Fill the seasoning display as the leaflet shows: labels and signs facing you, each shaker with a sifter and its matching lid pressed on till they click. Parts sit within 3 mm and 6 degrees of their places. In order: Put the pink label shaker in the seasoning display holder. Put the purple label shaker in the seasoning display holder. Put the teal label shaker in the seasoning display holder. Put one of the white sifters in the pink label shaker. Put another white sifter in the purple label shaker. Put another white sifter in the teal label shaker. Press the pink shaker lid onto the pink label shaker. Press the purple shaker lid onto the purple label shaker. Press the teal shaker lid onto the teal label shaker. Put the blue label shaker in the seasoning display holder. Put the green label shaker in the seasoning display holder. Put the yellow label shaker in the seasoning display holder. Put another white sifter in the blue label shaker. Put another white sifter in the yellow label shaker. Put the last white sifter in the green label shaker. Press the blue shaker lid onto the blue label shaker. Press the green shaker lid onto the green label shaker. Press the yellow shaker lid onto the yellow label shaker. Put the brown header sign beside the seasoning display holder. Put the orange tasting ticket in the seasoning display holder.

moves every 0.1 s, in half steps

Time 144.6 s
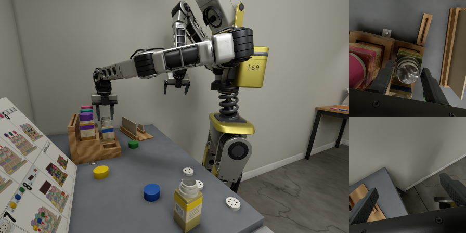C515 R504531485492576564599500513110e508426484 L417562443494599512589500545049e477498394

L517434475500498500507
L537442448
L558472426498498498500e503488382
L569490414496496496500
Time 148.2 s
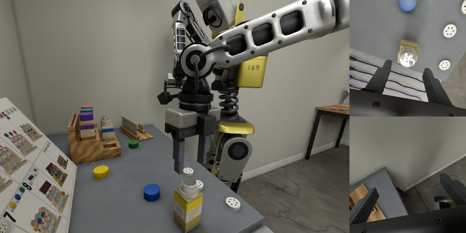C515 R504531485492576564599500513110e508426484 L510554327500600500582500558056e576472314

L498574498e467516486
L500556500
L500536500
L500518500
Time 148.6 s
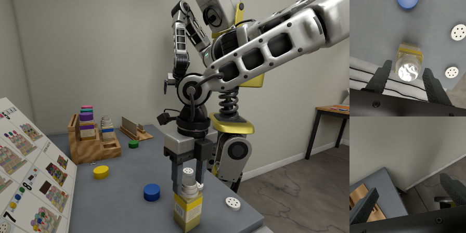C515 R504531485492576564599500513110e508425484 L510567327500600500582500557056e570474312

hold
hold
L500498500500500500460
L500498500500500500460
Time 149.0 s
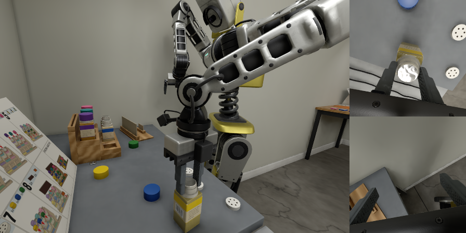C515 R504531485492576564599500513110e508425484 L510568326500600500582500557037e569474312

L500500500500500500462
hold
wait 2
L491472511
L477446525
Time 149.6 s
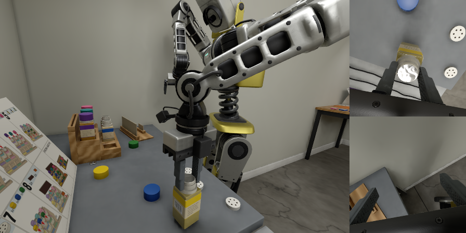C515 R504531485492576564599500513110e508425484 L509564328500600500582500557037e570474312

L455446549500502500500
L438462568500504500500
L428470574500506500500
L428472576
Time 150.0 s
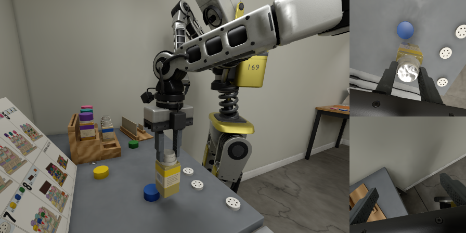C515 R504531485492576564599500513110e508425484 L496556342501600500584500555037e559477310

L428472576500504500500
L428474576500504500500
L427478579500504502500
L427480579500504502500
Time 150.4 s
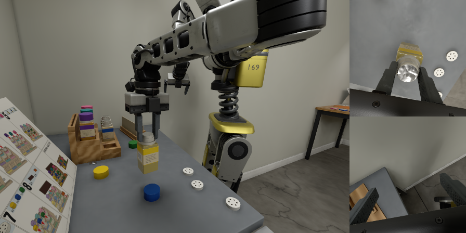C515 R504531485492576564599500513110e508425484 L481550358500600499585500553037e536483310

L429484578500504500500
L429488578500504500500
L427492579500504500500e399506546
L425494579502504502500e403504556
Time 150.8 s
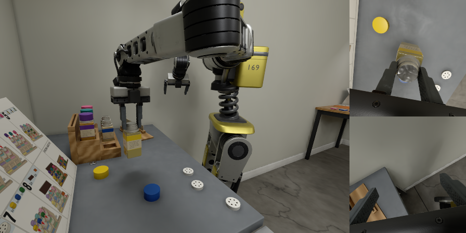C515 R504531485492576564599500513110e508426484 L465548375501600499587500550037e513487318

L427498579500504502500
L429504578500504500500
L427506579500504500500
L427508579502504502500
